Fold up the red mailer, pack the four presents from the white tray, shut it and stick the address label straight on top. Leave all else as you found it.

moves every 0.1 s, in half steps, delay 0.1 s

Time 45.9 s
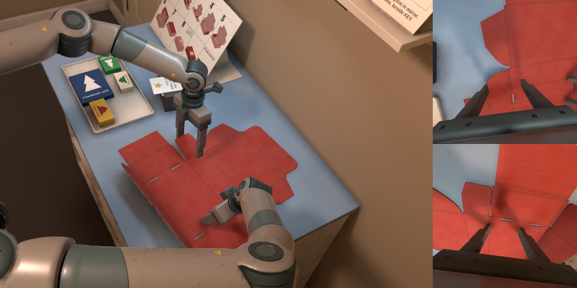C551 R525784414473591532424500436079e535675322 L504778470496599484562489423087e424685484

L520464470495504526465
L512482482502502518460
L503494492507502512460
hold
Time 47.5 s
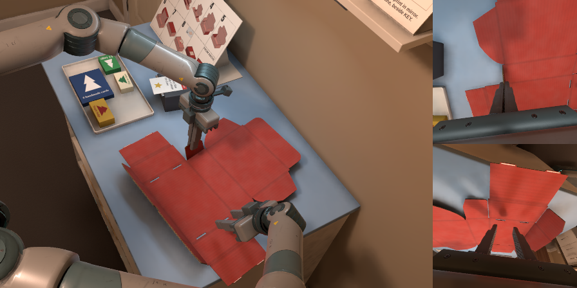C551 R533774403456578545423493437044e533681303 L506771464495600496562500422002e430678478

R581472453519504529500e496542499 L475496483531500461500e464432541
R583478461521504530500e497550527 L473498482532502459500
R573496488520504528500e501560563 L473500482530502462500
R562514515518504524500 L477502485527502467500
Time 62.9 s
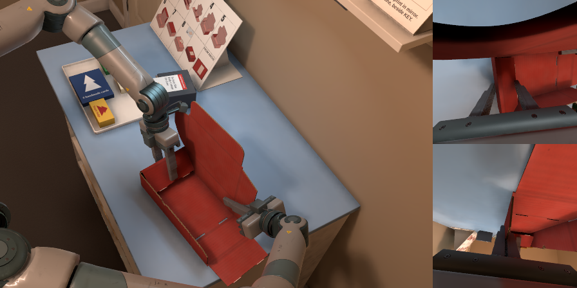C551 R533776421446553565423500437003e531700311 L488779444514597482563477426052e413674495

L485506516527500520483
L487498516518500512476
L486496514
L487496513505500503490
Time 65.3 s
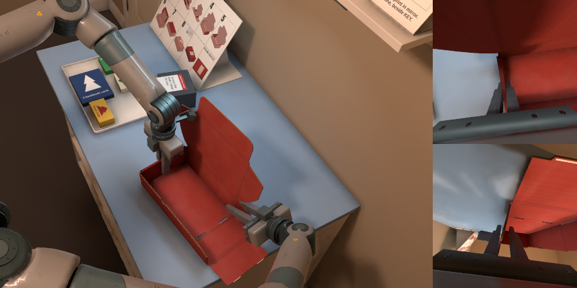C551 R538776415447553566422500437022e531701307 L486781448500600500563500422009e422670487

R575494405e500500493
R571494429505492489478
R561494476517478468500
R532498521525462447500
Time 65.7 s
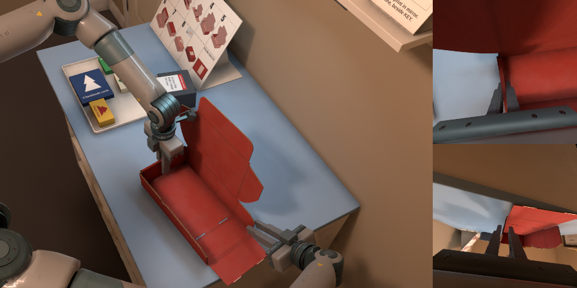C551 R550775400447553566422501437019e530700304 L486781448500600500563500422009e422670487

R489500553528454437500
R455504547528452429500
R442504512524456424500
R441504477522462419500
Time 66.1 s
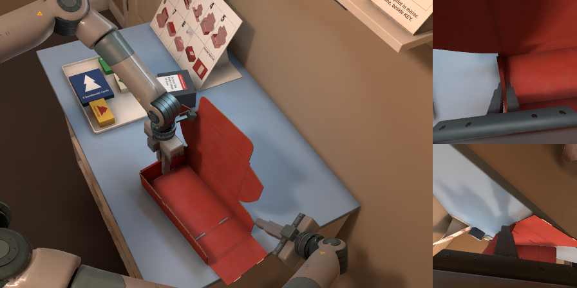C551 R553776404450561562447535423000e531700307 L486781449500600500563500422009e422670487

R437502468516466417500e486452397
R434500473512468417500e487446415
R435496486507470421500e493436442
R443494499504474433500
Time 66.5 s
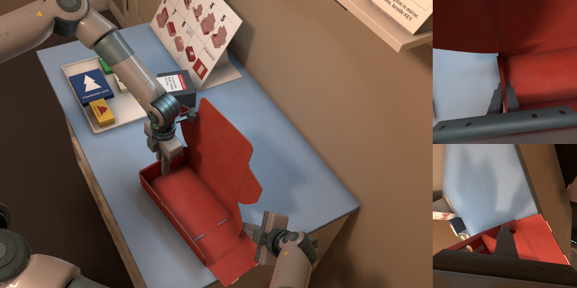C551 R543777400471574560489560421000e529691290 L485781448500600500562500422009e422670487

R451494508499478444500
R459496511496482452500
R461498512494482455500
R461496515494482455500e504510515
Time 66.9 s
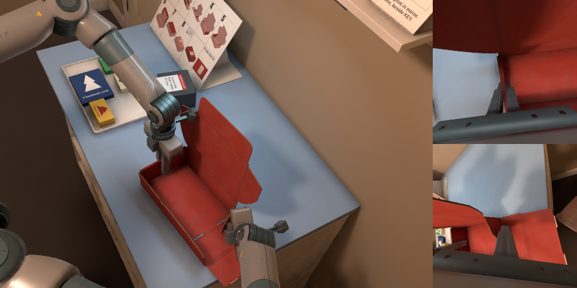C551 R535777401492581558523558422000e529683287 L485781448500600500562500422009e422670487

R461498520488482449500e505536522
R462498528483480438500e506560545
R466496537477480430500e513562578
R473496552473484429500e519552623
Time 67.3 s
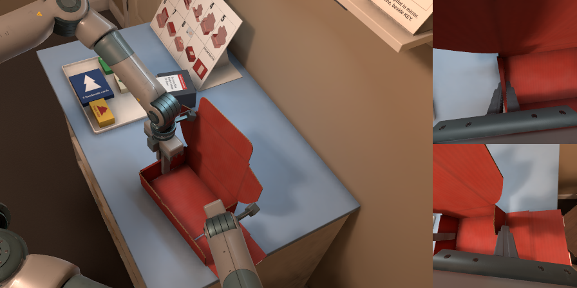C551 R528777403511585552547542422000e530687290 L485781448500600500563500422009e422670487

R480494563471490435500
R490494570474496452500
R498494568479500470500
R502494547
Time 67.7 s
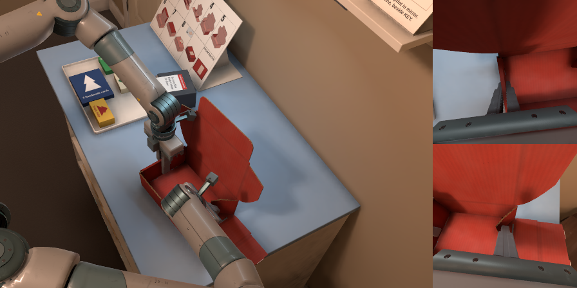C551 R525777413539583540563508423000e533695313 L486781449500600500563500422009e422670487

R500492522
R484464495492500504500
R468432472487500513500
R455422437475500531500
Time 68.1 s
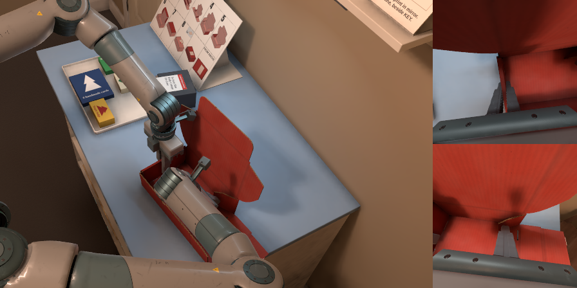C551 R524775419544583535563500422000e533694323 L486781448500600500563500423009e422670487

R448434401462500547500
R443454369455500557500
R440468352454500558500
R448480353459500552500
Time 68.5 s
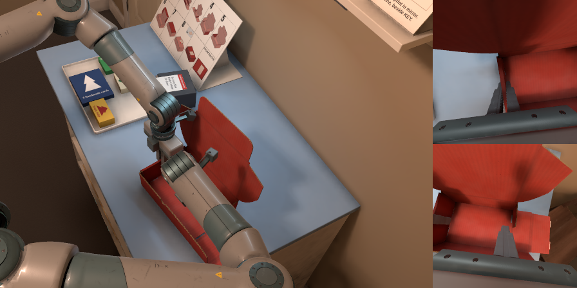C551 R517764404524595518563499422000e535682316 L485781448500600500563500422009e422670487

R461488364464500543500e492480425
R473500381476500529500e488492427
R481516401e486500426
R484548430500500500500
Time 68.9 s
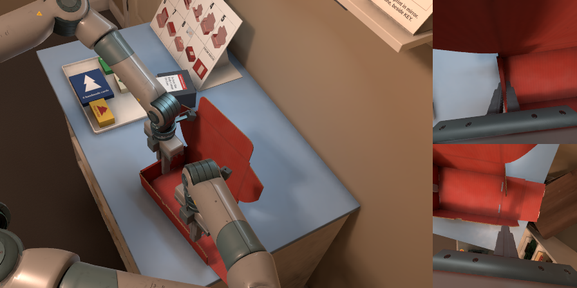C551 R510762381498600498563500422000e533678301 L486781448500600500563500422009e422670487

R488578461510500488500
R497584491513500484500
R507572507510500485500
R511542512
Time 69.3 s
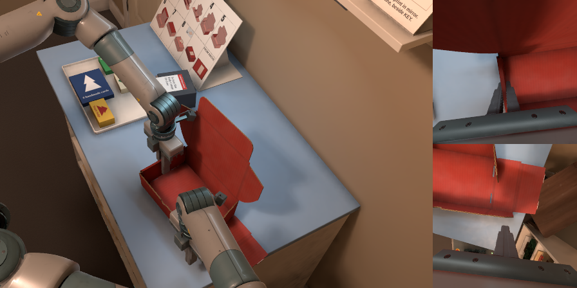C551 R508773371501600501563500422000e531683292 L485781448500600500563500422009e422670487

hold
hold
hold
hold
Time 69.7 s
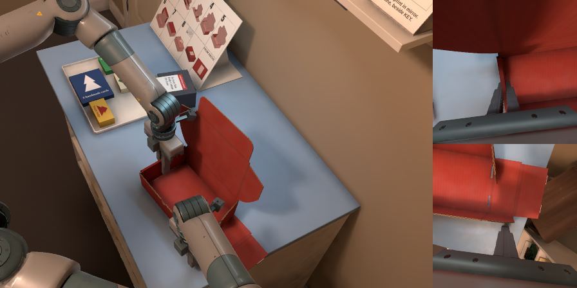C551 R510779373505600503563499422000e531686294 L486781448500600500563500422009e422670487

hold
R499498502
R498498503 L496496499
hold
hold
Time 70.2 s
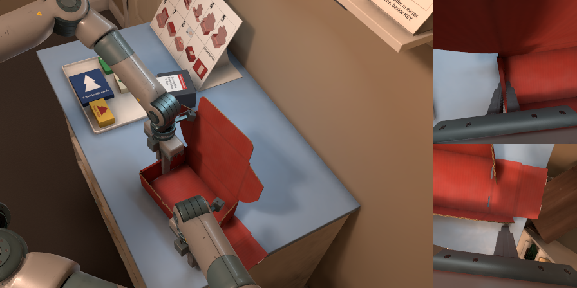C551 R510779373505600503563499422000e531686294 L485781448500600500563500422009e422670487

L497498501
hold
hold
R522502517
R546504533
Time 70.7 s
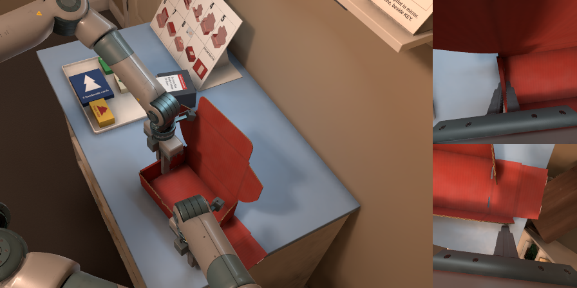C551 R510779373505600503563499422000e531686294 L485781448500600500563500422009e422670487

R557502548
R550496555e512492544 L497498501500500500500
R537492568 L498498499
R522492579501500498500
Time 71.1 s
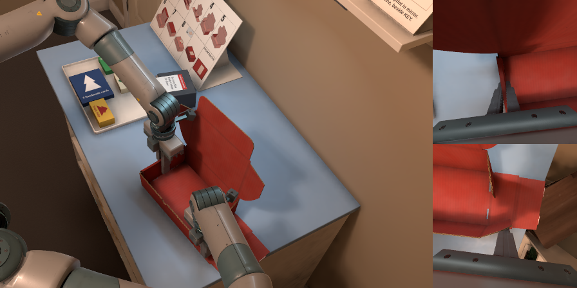C551 R519779381504600503563500422000e532686299 L485781449500600500564500423009e422670487

R500494587
R481494583
R461496573
R451498559
